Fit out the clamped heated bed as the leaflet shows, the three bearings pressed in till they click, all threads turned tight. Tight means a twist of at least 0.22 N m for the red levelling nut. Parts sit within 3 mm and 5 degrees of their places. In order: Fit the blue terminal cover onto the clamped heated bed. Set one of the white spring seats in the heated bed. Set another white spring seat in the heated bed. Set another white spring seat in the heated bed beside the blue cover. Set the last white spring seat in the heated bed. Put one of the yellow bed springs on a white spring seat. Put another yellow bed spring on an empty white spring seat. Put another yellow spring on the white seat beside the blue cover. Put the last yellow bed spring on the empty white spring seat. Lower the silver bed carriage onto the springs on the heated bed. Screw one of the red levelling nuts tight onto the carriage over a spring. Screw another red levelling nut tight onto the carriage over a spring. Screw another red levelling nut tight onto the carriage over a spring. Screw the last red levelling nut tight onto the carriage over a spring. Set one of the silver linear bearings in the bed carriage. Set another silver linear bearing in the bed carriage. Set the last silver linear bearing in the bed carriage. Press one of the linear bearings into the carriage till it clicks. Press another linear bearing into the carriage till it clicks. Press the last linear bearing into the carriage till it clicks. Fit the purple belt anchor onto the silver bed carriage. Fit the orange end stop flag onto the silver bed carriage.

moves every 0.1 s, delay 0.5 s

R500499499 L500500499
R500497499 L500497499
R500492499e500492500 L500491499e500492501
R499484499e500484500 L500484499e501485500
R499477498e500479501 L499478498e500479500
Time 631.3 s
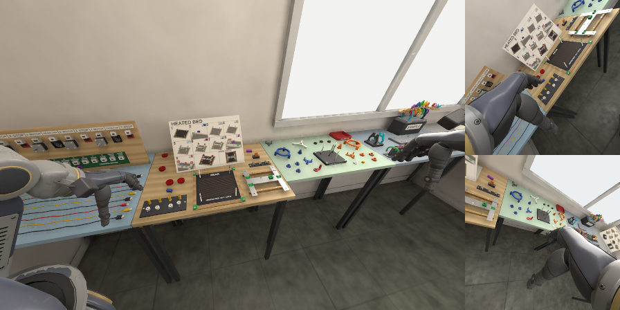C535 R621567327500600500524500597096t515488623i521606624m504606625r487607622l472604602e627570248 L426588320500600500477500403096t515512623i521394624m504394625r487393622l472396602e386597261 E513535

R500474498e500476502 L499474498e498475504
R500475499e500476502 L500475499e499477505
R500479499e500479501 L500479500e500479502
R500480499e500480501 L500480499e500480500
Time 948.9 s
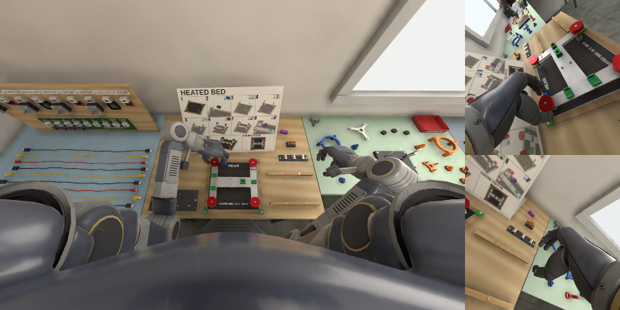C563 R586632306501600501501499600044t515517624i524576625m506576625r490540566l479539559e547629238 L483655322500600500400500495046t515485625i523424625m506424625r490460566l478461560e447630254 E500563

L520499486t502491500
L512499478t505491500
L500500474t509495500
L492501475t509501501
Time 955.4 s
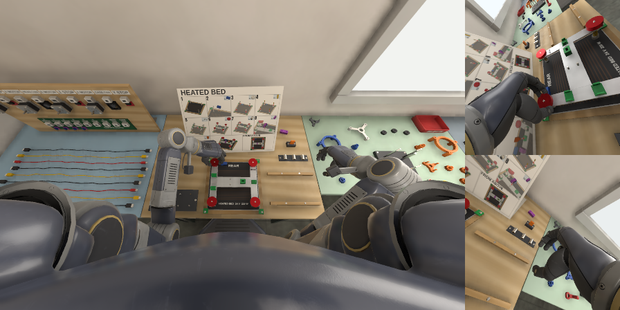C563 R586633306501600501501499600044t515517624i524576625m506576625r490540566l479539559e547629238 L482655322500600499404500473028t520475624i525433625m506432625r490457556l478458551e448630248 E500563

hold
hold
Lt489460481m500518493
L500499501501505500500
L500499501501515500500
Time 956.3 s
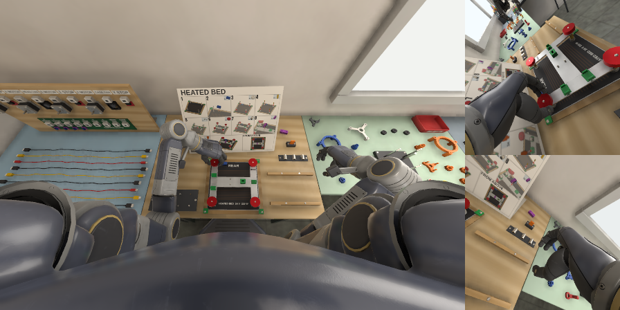C563 R586633306501600501501499600044t515517624i524576625m506576625r490540566l479539559e547629238 L482655322500600499400500503028t521475624i524433625m506432625r490457556l478458551e447629256 E500563

Lt498501500i500499500m500499500
Lt497503500i500499500m500498500
L498499500t497504500i500498500m500497500
Lt498504500i500497500m500496500
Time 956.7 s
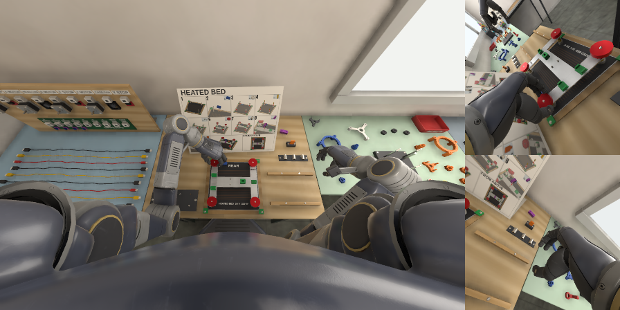C563 R586633306501600500501500600044t515517624i524576625m506576625r490540566l479539559e547629238 L482655321500600499403500523028t522475624i524432625m506432625r490457556l478458551e446629261 E500563

Lt495508500i500493500m500493500r500501502l500501504
L500500499t495505500i499493500m500494500r500502506l500501503
Lt495502500i499497500m500498500r500501504l501502505
Rt500497501i499504501m500495498 Lt497499500i500501500m500501500l501500503
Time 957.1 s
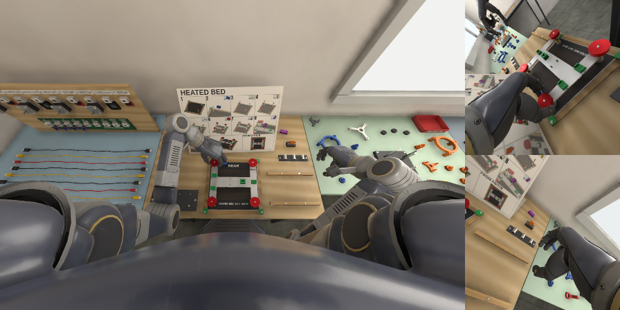C563 R586633306501600501501499600044t515517624i524576625m506576625r490540566l479539559e547629238 L482655322500600500403500526032t524477624i524430625m506430625r490457556l478458551e446628262 E500563

Rt500489502i497514502m499480487 Lr500500502l500500503
Rt500479500i495523500m499473471 Lt499499500l500500503
Rt500476498i494523497m500475459 Li500501500r500500502l500500502
Rt500482497i494515496m501488465 Lr500500502
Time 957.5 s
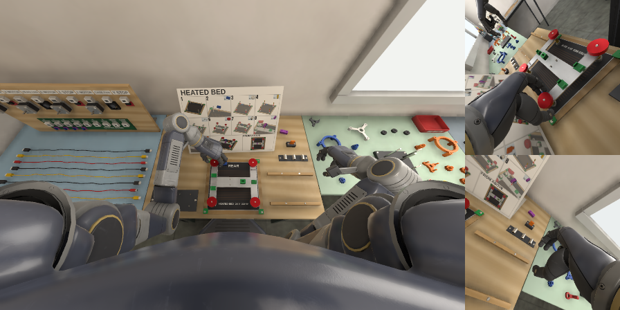C563 R586633306501600500501500600044t515517624i524576625m506576625r490540566l479539559e547629238 L481655322500600500404500527046t519484624i524423625m506423625r490458559l478459553e446628262 E500563

Ri496507498m501496480 Lr500500502l501500501
Rm501499492
Lr500500501
Rm500500499 Lr500501501l500501501
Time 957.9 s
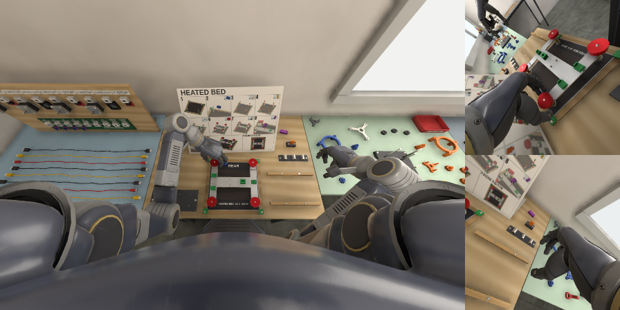C563 R586633306501600500501500600053t515506626i521591627m505556610r490540566l479539559e547629238 L481655322500600500404500527044t516483624i524423626m506424625r490459562l478460557e446628262 E500563

hold
Lr500501501
hold
hold
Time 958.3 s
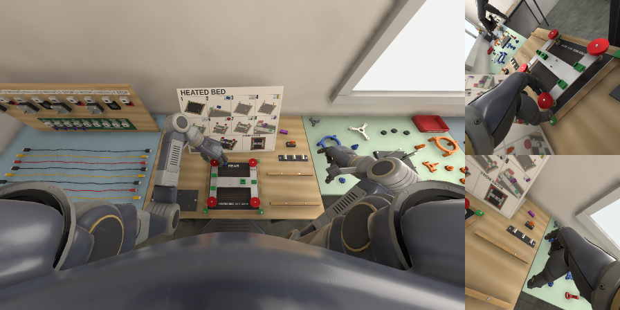C563 R586633306501600500501500600072t515488623i515606623m506544575r490540566l479539559e547629238 L481655322500600500404500527044t515483624i524424626m506424625r490459565l479460559e446628262 E500563

R496503504t500512502i500494502 L500492499
R492507509t500518502i500488502 L499485499500499500500
R490509510i500488501 L496483499500495500500
R490509510t500511500i500489500 L493484498500490500500
R490509510t500511500i500490500 L488486496500486500500
R490509510t500513500i500488500 L484489495500483500500
R490509511t500511500i500489500 L483492495500482500500
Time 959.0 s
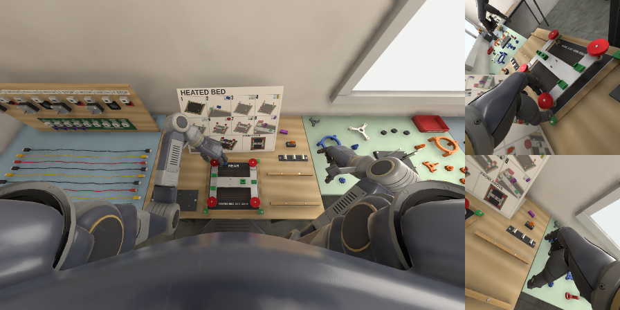C563 R586633307501600501501499600069t515490623i515605624m506544574r490540566l479539559e547629238 L481654322500600500404500527044t515483624i524424626m506424625r490460566l478461560e446628263 E500563

R490509511t501502500i500489500 L481493495500482500500
R491509510t501502500i500495500 L479494495500482500500
R491509510t500502500i500496500 L478495495500482500500
R490508511t500499500i500499500 L477495494500483500500
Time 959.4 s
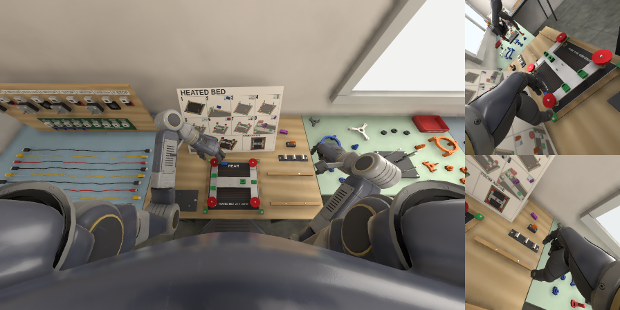C563 R582637312501600500501500600042t515509625i515588626m506544574r490540566l479539559e547629234 L478647321500600500401500513044t515483624i524424626m506424625r490460566l478461560e446629261 E500563

R490509511t500506499i500491499m500500499r500500499 L476495494500483500500
R491509510t500501500i500499500m500500501r500501500 L476495494500482500500
R491509510t500501500m500500501r500501500 L477495494500482500500
R491508511501501500500r500500501 L477495494500482501500
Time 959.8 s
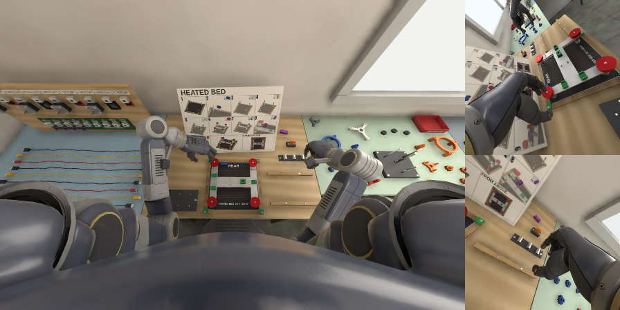C563 R578642317501600500501500600027t515517625i515575626m506544574r490540566l479539559e548629233 L470644320500600500401500485044t515483624i524424626m506424625r490460566l478461560e447630254 E500563

R491509511 L476495494500482501500
R491509510 L476495494500483500500
R491509510 L476495494500483500500
R491510510 L477495494500482500500
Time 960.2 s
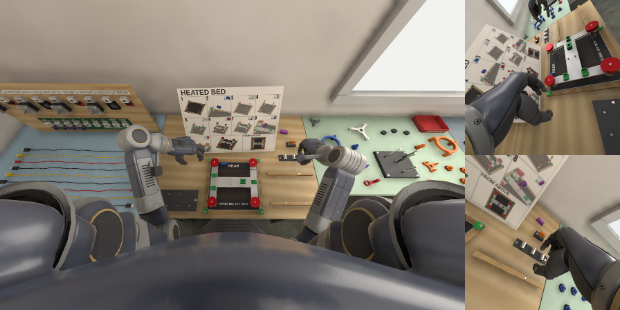C563 R573646322501600500501500600021t515521624i515570625m506543574r490540566l479539559e549629233 L460642318501600500409501459044t515483624i524424626m506424625r490460566l478461560e448630247 E500563

R492511509 L477495494500482500500
R495511506 L476495494500482500500
R496511503 L476495494500483500500
R498510501 L477495494500483501500
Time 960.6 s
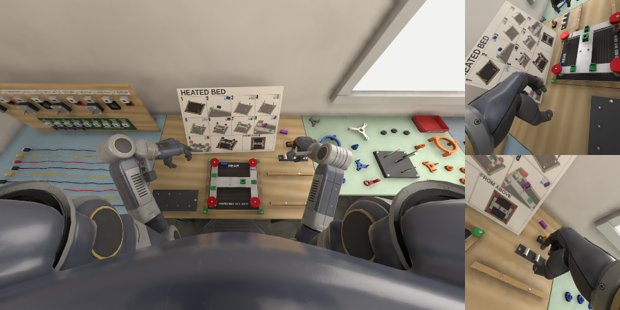C563 R569650328500600501502499600023t515520625i515573626m506544575r490540567l479539559e550629234 L449640315500600500423500436044t515483624i524424626m506424625r490460566l478461560e450630243 E500563

R500508499 L477495494499482501500
R500504499 L477495494500482500500
R500501499 L476494494500482500500
L477495494500482500500
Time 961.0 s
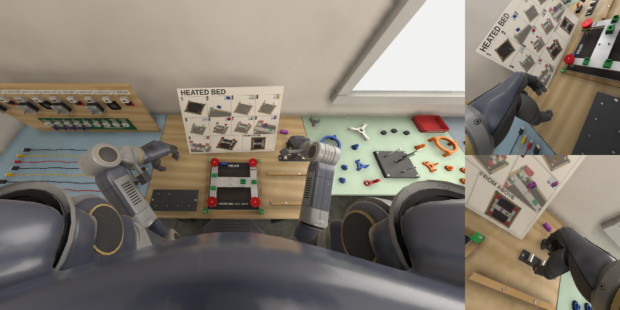C563 R566655332501600501502499600023t515520625i515573626m506544575r490540567l479539559e551629234 L439637313501600500444501417044t515483624i524424626m506424625r490460566l478461560e453629240 E500563

L478495494500483500500
L481496495500486500500
L486497496500490501500
L493498497500495501500
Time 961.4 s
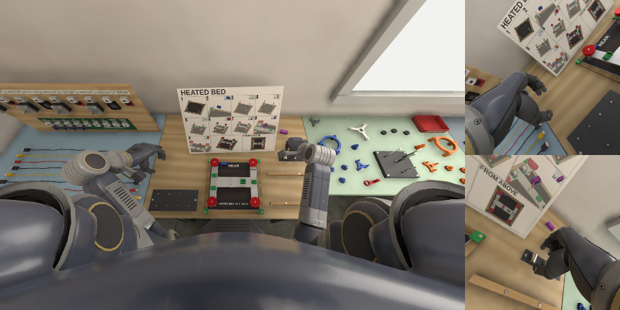C563 R566659332501600501502499600023t515520625i515573626m506544575r490540567l479539559e550629234 L428635311500600500469500405044t515483624i524424626m506424625r490460566l478461560e454629239 E500563

hold
L500500499500500500500
hold
hold
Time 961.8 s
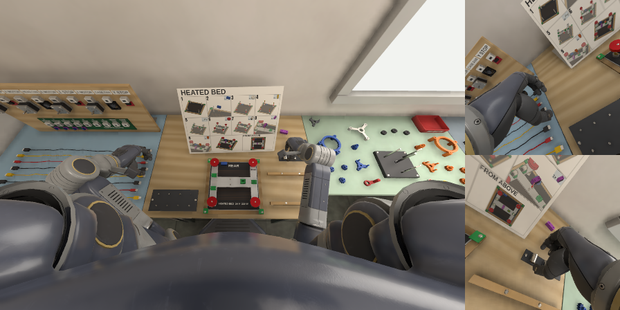C563 R566659332501600501502499600023t515520625i515573626m506544575r490540567l479539559e550629233 L418633309501600500494500400044t515483624i524424626m506424625r490460566l478461560e454629240 E500563

hold
R500508499
R500515499
R500516499
R500513499
R500507499
R500502499500501500500
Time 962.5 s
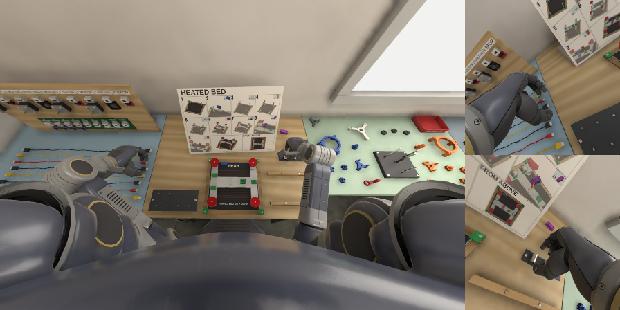C563 R566659332501600501502499600023t515520625i515573626m506544575r490540567l479539559e550629233 L416633309500600500498500400044t515483624i524424626m506424625r490460566l478461560e454629240 E500563

hold
Rt500505500i500495500
Rt500506500i500494500
Rt500506500i500494500
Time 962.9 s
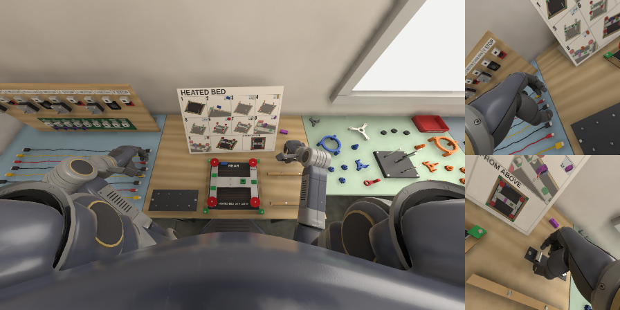C563 R566665332501600501502499600023t515520625i515573626m506544575r490540567l479539559e550629232 L417633309500600500498500400044t515483624i524424626m506424625r490460566l478461560e454629240 E500563

Rt500505500i500494500
Rt500505500i500494500
Rt500505500i500494500
Rt500501499i500497499
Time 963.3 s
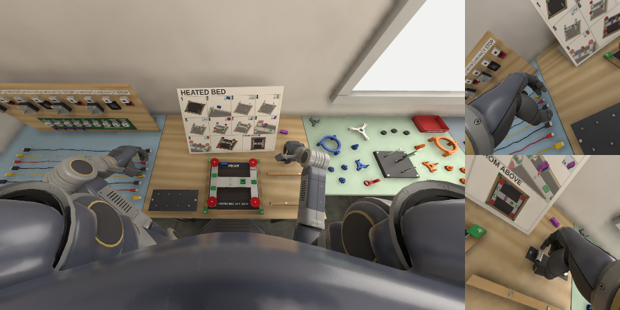C563 R566666332501600501503499600022t515521625i515572626m506544575r490540567l479539559e550628232 L417633309500600500498500400044t515483624i524424626m506424625r490460566l478461560e454629240 E500563

Rt500505498i501493498m500500498r500500499l500500499
Rt500510497i501489496m500500497r500500497l500500497
Rt501513497i502489497m500500497l501500497
Rm500500497r500500497
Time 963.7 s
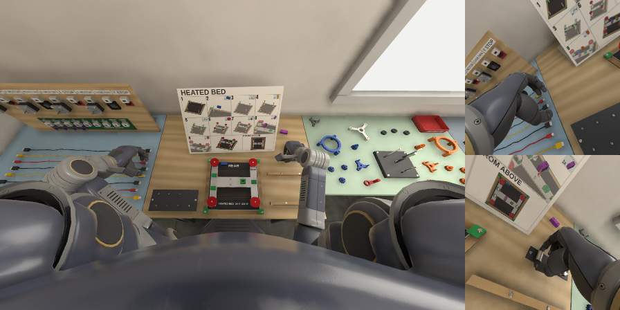C563 R566666332501600501503499600011t515528625i515565626m506544575r490540567l479539559e550628232 L417633309500600500498500400044t515483624i524424626m506424625r490460566l478461560e454629240 E500563

Rm500500497r500500497l501501498
Ri501488496m500500497r500500497l500500498
Rm500500497r500500497l500500498
Rm500500497r500500497l500500498
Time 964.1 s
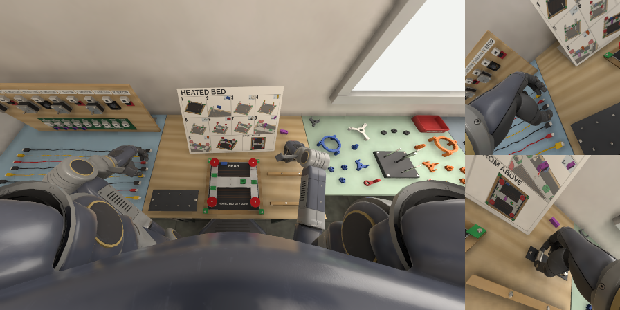C563 R566666332501600501503499600010t515528624i515563625m506544573r490540565l478539557e550628232 L417633309500600500498500400044t515483624i524424626m506424625r490460566l478461560e454629240 E500563

R500499499
R500495499t501511497i502489497m500500497r500501497l500501498
R500488499
R500476499m500500497
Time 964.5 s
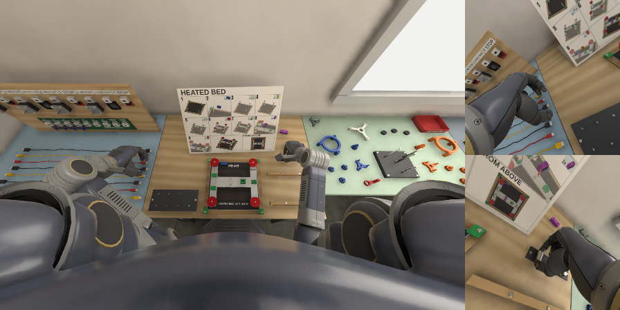C563 R566666332501600501503499600009t515529624i516563625m506544569r490540561l479540555e550628232 L417633309500600500498500400044t515483624i524424626m506424625r490460566l478461560e454629240 E500563

R497466498m500501498r499501499l500501499
R488462495501499500500
R476463492
R464476487501500500500r500502499
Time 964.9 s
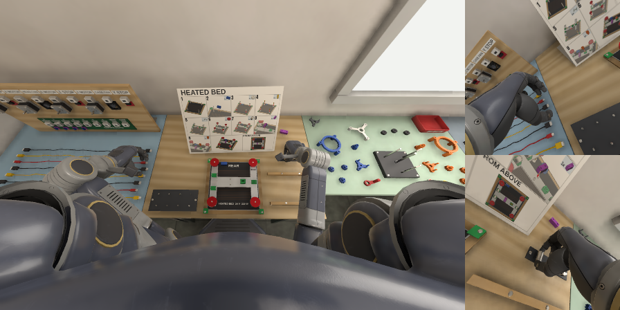C563 R566664332500600501503499600010t515529624i515563625m506544566r490541558l479540552e550628232 L417633309500600500498500400044t515483624i524424626m506424625r490460566l478461560e454629240 E500563

R455489485
R451497484501500501500
R451500484
R451501484501500500500
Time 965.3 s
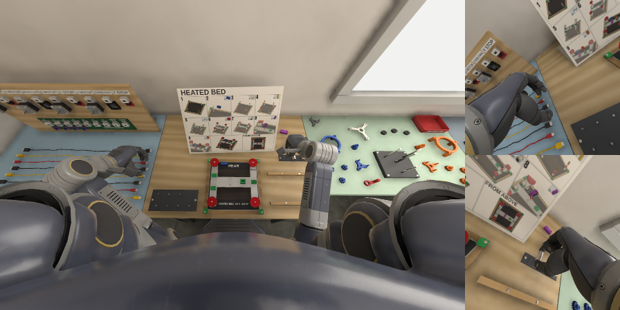C563 R562650331501600502502498600010t515529624i516563626m506545563r490541557l478542551e551629234 L416633309500600500498500400044t515483624i524424626m506424625r490460566l478461560e454629240 E500563

R451500484
R451500483501500500500
R451500483
R451501484501500501500
